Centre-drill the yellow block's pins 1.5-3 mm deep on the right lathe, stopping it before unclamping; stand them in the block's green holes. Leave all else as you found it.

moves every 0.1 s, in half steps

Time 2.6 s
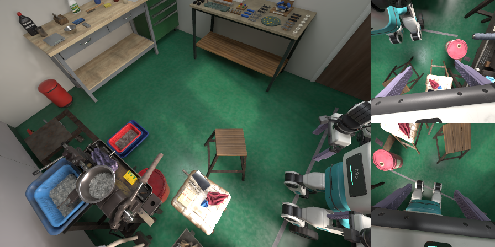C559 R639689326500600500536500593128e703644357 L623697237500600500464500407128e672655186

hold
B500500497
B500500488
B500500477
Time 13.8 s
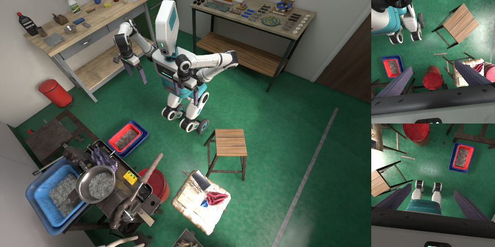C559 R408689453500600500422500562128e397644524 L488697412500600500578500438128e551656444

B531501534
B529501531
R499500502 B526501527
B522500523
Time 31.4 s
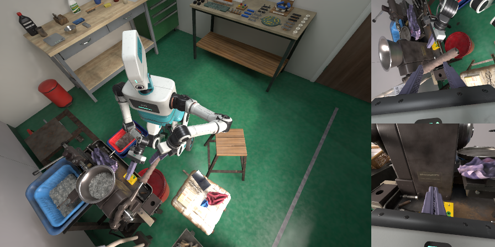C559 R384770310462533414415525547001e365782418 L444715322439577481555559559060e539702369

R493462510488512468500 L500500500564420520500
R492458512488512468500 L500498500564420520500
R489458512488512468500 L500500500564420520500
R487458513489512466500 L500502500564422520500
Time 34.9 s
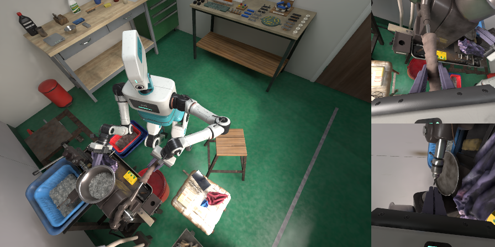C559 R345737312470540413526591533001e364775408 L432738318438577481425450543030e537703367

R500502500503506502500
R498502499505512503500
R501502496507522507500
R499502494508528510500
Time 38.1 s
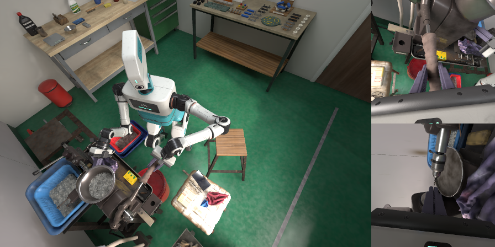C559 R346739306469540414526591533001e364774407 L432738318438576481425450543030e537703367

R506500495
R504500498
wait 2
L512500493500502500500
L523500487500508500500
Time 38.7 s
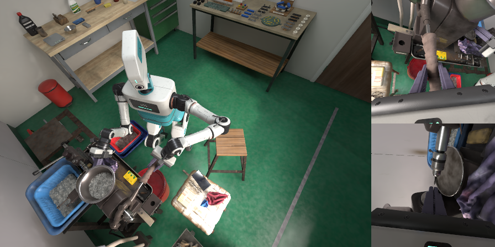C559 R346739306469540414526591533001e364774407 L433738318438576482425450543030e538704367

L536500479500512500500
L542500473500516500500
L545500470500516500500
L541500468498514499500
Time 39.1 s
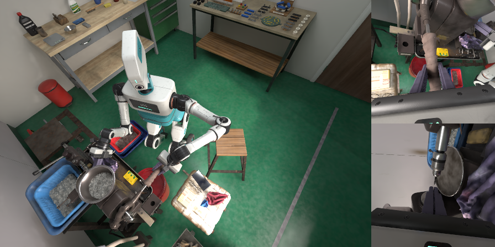C559 R346739306469540414526591533001e364774407 L441738312436576490431449552030e538706367

L535500473498512499500
R504500498500498500513 L527500478498508499520
L513500487
hold
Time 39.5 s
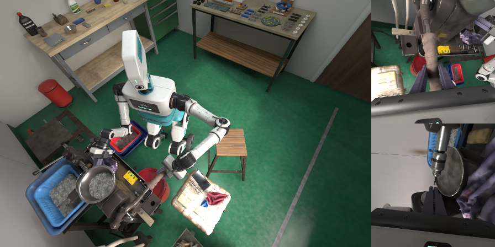C559 R346739306470540414526591533001e364774407 L446738308436577495436450558030e537706366

hold
hold
L500500500500500500500
hold
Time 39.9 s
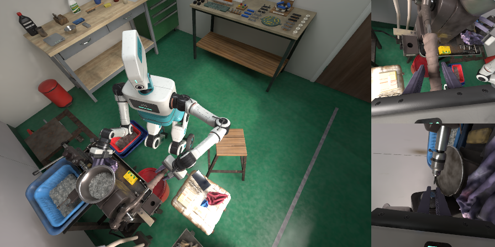C559 R346739306470540414526591533014e364774407 L447738308436577495435450557050e538706366

hold
hold
R505494511500500500516 L509488501503496499520
R506484523500500500532 L522472503504490501500
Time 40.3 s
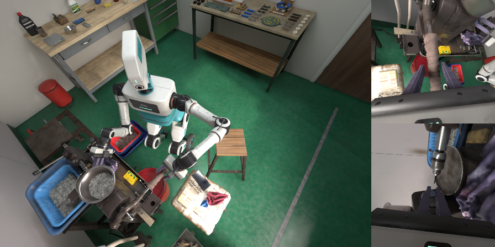C559 R347738308470541414526591533014e364774407 L448736308436577494434449555050e538706367

R499462533 L535456502506484502500
R488440535500498500500e485474473 L543450498510480500500
R469430532499494502500 L542460471513476499483
R450430527498492506500 L536480444514474500500e485482487
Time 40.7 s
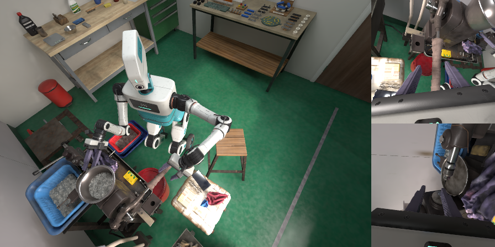C559 R344727314471540413525591533046e361769402 L456727306437577490427446542070e539704369

R434442518498486511500 L521506430514472500500e477484480
R419456512495480514500 L508528428514468500500
R407466512494476515500 L493552439514468500500
R404470509496474517500 L482568452514468500500
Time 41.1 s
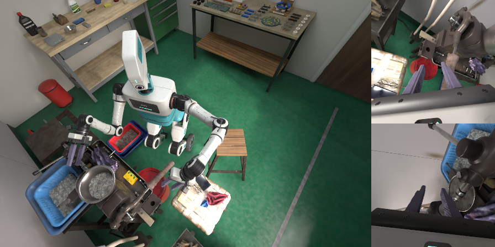C559 R324715318483534408509594533046e348765400 L458735290440578485420441514050e534702364

R404472509495474518500 L475576459514466500500
R404474509493472517500 L473580462516466501500
R403474511493472517500 L472580464516468501500
R404472512493474517500 L472578464514468500500
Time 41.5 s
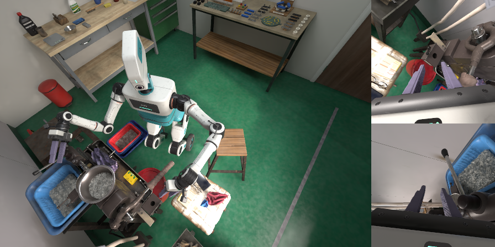C559 R304710320497529404491595529046e331759404 L453751282443580481420441489050e529706359

R406474511493474517500 L473576465514468500500
R408480507495474518500 L474572468516468501490e466510475
R413494499495474518500 L478564473514468500500e469502479
R422510486493474517500 L480556476514468500500e471502482
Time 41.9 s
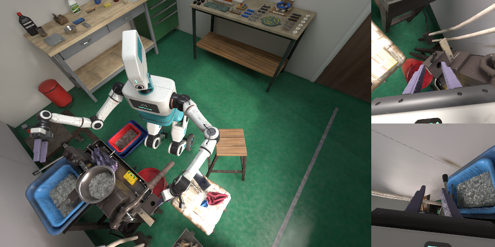C559 R284706321513526404473594521046e316747408 L447767275448583477426444463050e522708353

R437532472493474517500 L484544482514468500500e474506485
R449546461495476518500 L485536487514470500488
R472542456497484512500 L485534490512476501500
R493530457500492507500 L483534489507482500500
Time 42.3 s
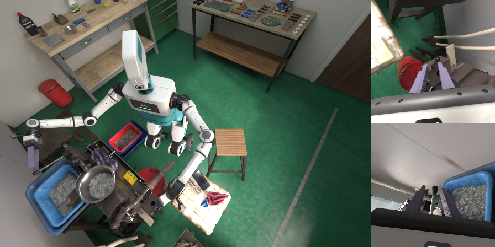C559 R273714313529523407460591510046e309736409 L443777271454585475438449440030e516709350

R508522457 L485530490504490501500
R510514461 L487522494
R509510470500502500500 L492512497500500500500
R505506482
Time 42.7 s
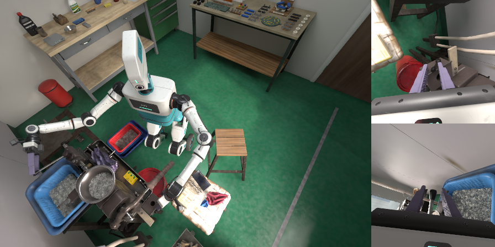C559 R274717305529524407459590510046e311733407 L440781270454585475440450438030e513711348

R502502489
R502500497
hold
R500502500500500500460
R500500500500500500460
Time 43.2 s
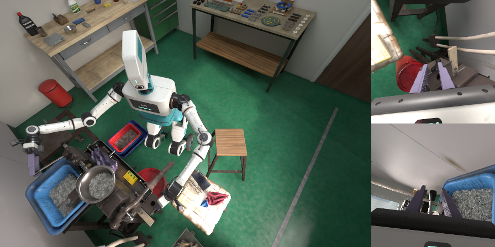C559 R275717304528524407458590510046e311733406 L440781270454585475440450438030e513711348

R500500500500500500460
hold
hold
R500500500500500500473
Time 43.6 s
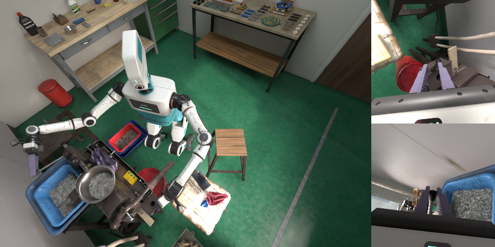C559 R275717304528524407458590510020e311733406 L440781270454585475440450438030e513711348

hold
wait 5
L495494494500500500495
L489486488
L485482483
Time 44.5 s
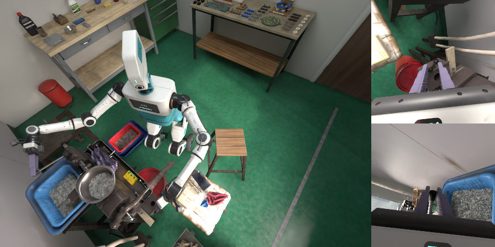C559 R275717304528524407458590511020e311733406 L439779269454586476440450438030e511711348

L481482478
L476484471
R498500503 L476492471
R480500523507506497500 L479496474
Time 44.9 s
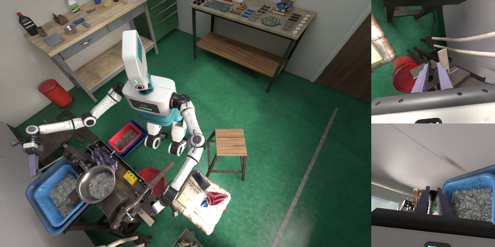C559 R274717305528524407459590511020e311733406 L435777263454586476440450438025e503711345

R460500548513512495500 L479498474
R452500574518516491500 L482500480
R452500591519518486500 L489504488
R464500602518518484500 L494502491
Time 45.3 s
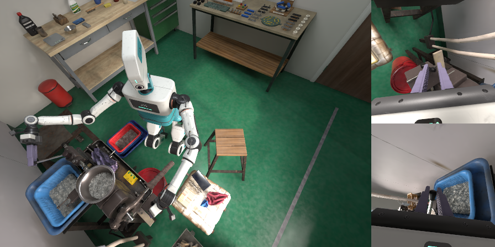C559 R264718319518534408466590527021e307735412 L432776260454586476439451438026e496712343

R479498605516518480500
R497498604513518477500
R508498605510518475500
R525496602506518473500e492546555
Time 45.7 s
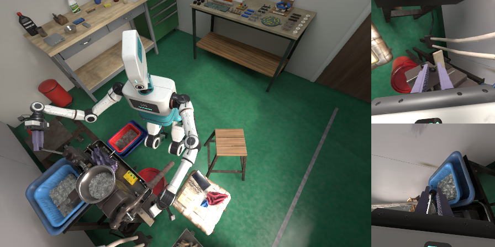C559 R261718343510542410486590541021e304743421 L432776260455586477439451437026e495712343

R537496598504518473500e489550577
R551494593498518474500e493554585
R562494583495518475500e500552585
R571492573493518476500e510552582
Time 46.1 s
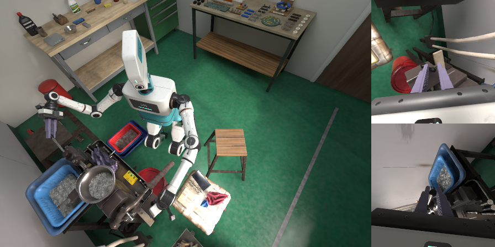C559 R272718363504542409510590542021e303755439 L432776260455586477439451437026e495712343

R579492561489518478500e517548577
R575492546488514482500e521542568
R563492531489510485500e522532542
R542492517491506492500
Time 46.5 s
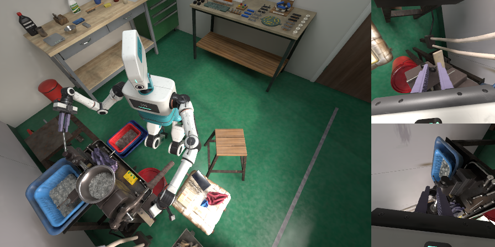C559 R289718374497535406529590533021e307765453 L432776260455586477439451437026e495712343

R523492509493502495500
R515492506495502497500
R515492506494502498500
R517492504494502498500
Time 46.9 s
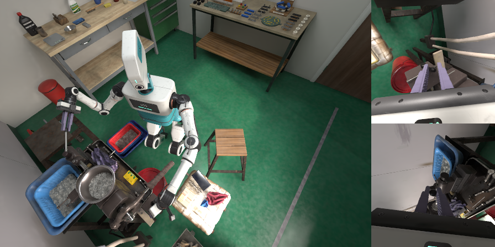C559 R292718375496533406532590530021e310767453 L432776260455586477439451437026e495712343

R521492505494502498500
R521492505494502498500
R521494505494502498500
R522494503494502498500
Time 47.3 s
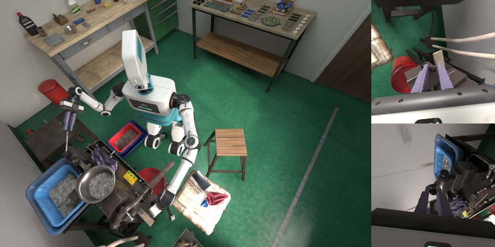C559 R295717376493530405535590526021e312770453 L432776260455586477439451437026e495712343

R522494503496500499500
R518496502496498499500
R512496501497498501500
hold
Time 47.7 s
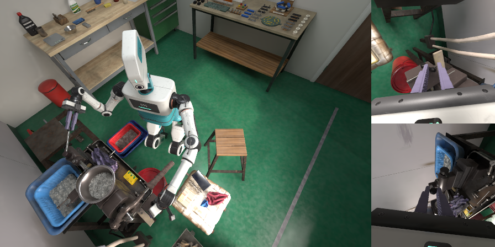C559 R298717377493529404536590524021e313771453 L432776260455586477439451437026e495712343

hold
hold
hold
R491498496501498503500
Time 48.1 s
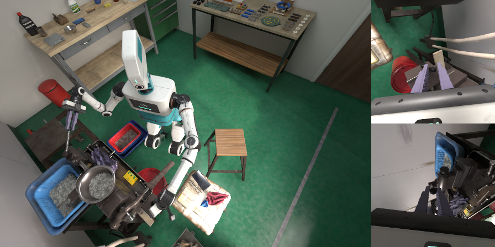C559 R298717377494529404536590525020e314771453 L432776260455586477439451437026e495712343

R477498494504494505500
R462498491507492507500
R451498486509492508500 L496502492
R436498476510488514500 L499500497
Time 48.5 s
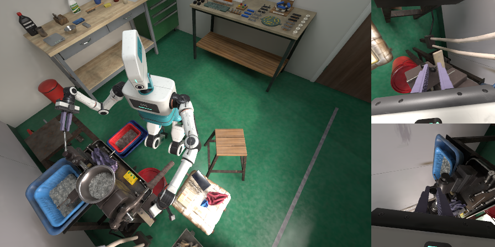C559 R290717375498533406530590531021e309766454 L432776260455586477439451437026e495712343

R426498464510486517500 L503500502
R420496450510484521500 L511498512
R424496438507482524500 L520500521
R430496428505484525500 L522502525
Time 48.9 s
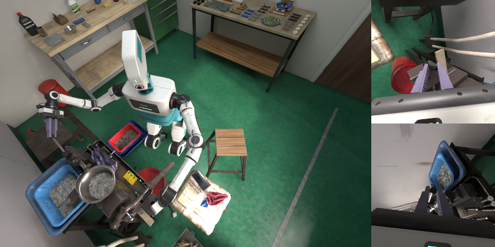C559 R271718362507542410509590543021e299753453 L434776263454585475440449438026e502711344

R439496419502484526500 L524508526
R452496411496482527500 L525516527
R462496404494484527500 L522520525
R475496398489484527500 L519520522
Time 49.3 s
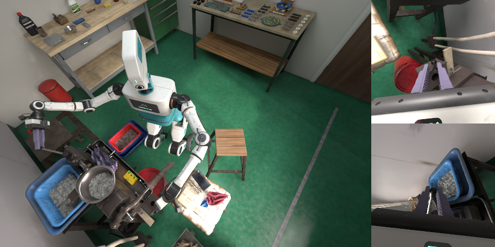C559 R262718342513543410486590541021e295740442 L439779268454585475440449438025e510711347

R489496396488482525500 L516522518
R504496394484482523500 L511518512
R516496395481484521500 L506510509500500500515
R533496399478484519500 L504506505
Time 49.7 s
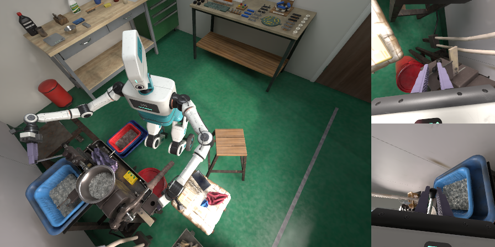C559 R265717320521535409467590527021e299733425 L441781270454585474440449438025e514712349

R543494406477484516500 L502506504
R545496420480484511500
R542498439483488508519
R523498463488496504500
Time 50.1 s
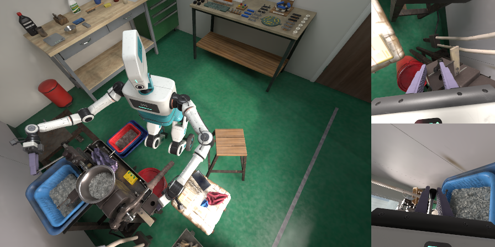C559 R274717306529526408458590512021e304732415 L441782271454585475440449438040e514712349

hold
hold
hold
hold
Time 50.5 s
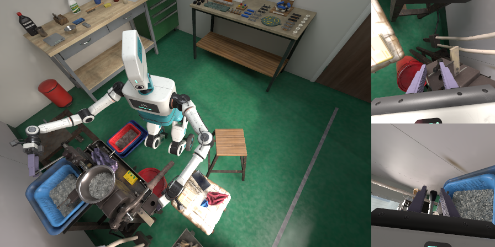C559 R275717304529523407458590510040e305732414 L441782271454585475440449438040e514712349

hold
hold
hold
hold
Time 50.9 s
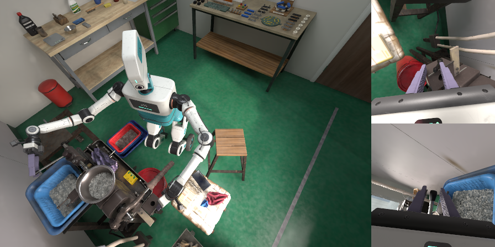C559 R275717304528523407458590510040e305733414 L441782271454585475440449438040e514712349

hold
R498498513 L503490502497506501500
R492494529 L509476504493514500500
R490486544501502498500 L516458508488522499500
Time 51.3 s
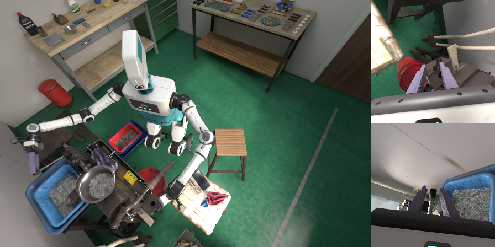C559 R274716308528524407458590510040e304734416 L442779271452584475436447445040e516712350

R491480552502504497500 L521446515487528498530
R512466554503512492500 L524438519486532500500
R534454550505520486480 L524434521486532500500
R556460538504524483500 L525430524484530499500
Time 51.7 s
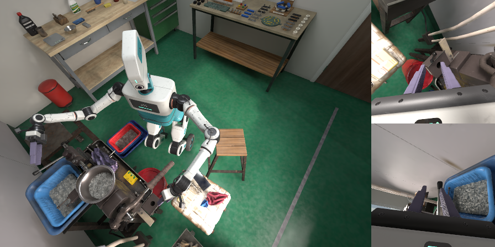C559 R276709318521525405465592516040e301741425 L447766275448582477426443465045e523709354

R571474524505526482500 L525428531484532499500
R581494509505526482500 L525426534486532500500
R590510496505526482500e522540496 L528424534486532500500e527480524
R594522489505526482500 L527424535486532500500
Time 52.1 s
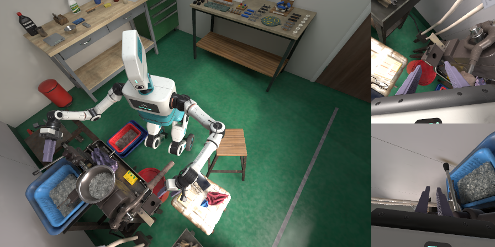C559 R294707321503527404482595526020e304750429 L453750282443580480420441491070e530705359

R596524488505524482500 L526424537486530500500
R596524488505524482500 L526424537486530500500
R594528489505526482500 L525428539487532498500
R594528489505526482500 L515442549487532498500
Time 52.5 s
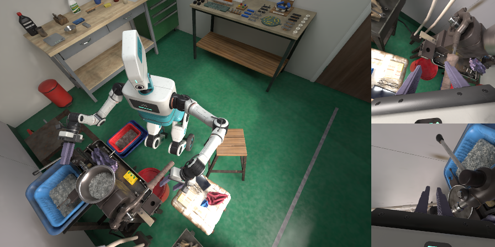C559 R318714319486532406503595532020e312756421 L459731292439578486421442521070e534703364

R594526489505526482500 L502458562486530500485
R592526490507526483500 L488478571486528500500
R587532489506524485494 L476496574487528498500
R576544484503518488500 L467518548488524499500
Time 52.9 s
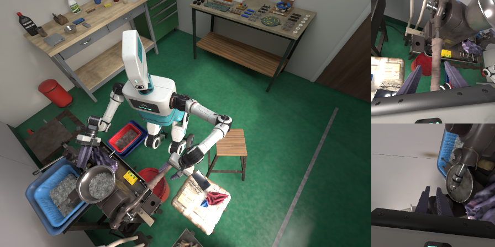C559 R338721316474538411521592533020e326758407 L456727307437577490428447544058e540704369

R563556478504514491500e547518481 L464536521493520500500
R546570471503508495500e532526500 L463542504494516501500
R533574469501504498500e521534515 L465540498494514501500
R514554473 L472532498496510499500
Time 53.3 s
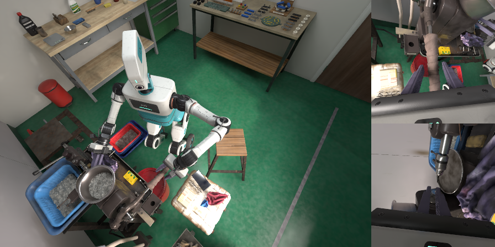C559 R348736310469540414526591533014e334763406 L448736308436577494434449555055e538706367

R500530478 L481520499497506501500
R494516484 L490510500497504501500
R492508487
R491504492
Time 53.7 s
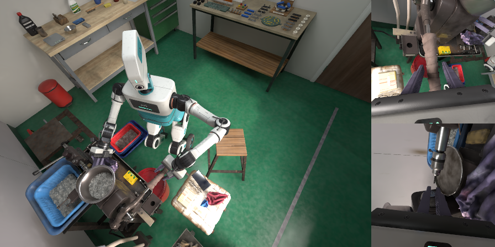C559 R346739307469540414526591533014e335765407 L446738308436577494435450557055e538706366

R496502495
hold
hold
R500500500500500500486 L501500498500500500460
L501500498500500500460
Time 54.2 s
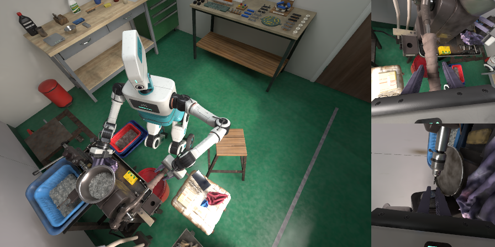C559 R346739306470540414526591533014e335765407 L446738308436577494435450557055e538706366

L500500500500500500460
L499500502500500500460
R500502500 L500500500500500500470
hold
hold
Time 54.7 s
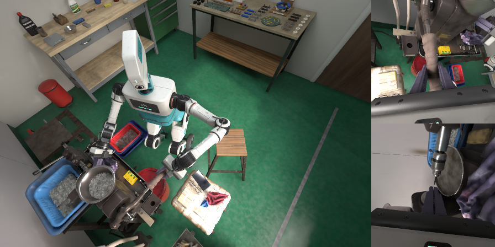C559 R346739306470540414526591533001e335765407 L446738308436577494435450557030e538706366

hold
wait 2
L490500508500494500500
L479500517500490500500e504492505
L465500527503484499500e506488509
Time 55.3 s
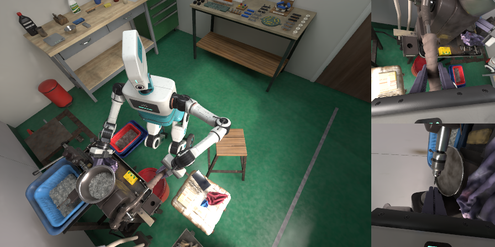C559 R346739306469540414526591533001e335765407 L445738309436577491434451556030e538706367

L455500534504480501500
L454500532503482499500
R500502500501500498500 L458500527503484499500
L464500521502486501500
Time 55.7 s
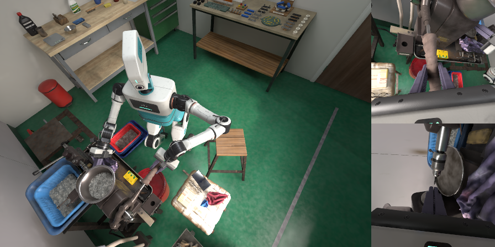C559 R346739306469540414526591533001e335765407 L436738315438577484427451547030e538704367

L472500517502490501500
R496502502 L484500509502494501500
R494502505
R493502507
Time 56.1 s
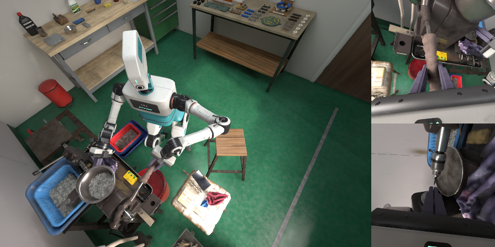C559 R346739306470540413527591533001e334765408 L432738318439577480424451543030e537703367

R490502508
R491502506
R494500505
R495500504
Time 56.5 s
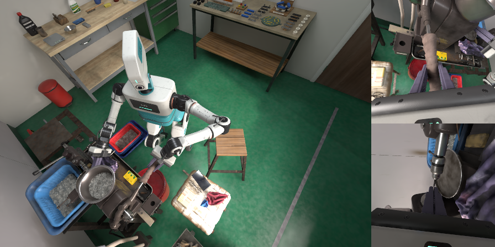C559 R344739307470540414527591533001e334766409 L432738318439577480424451543030e537703367

hold
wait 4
R497500501
hold
hold
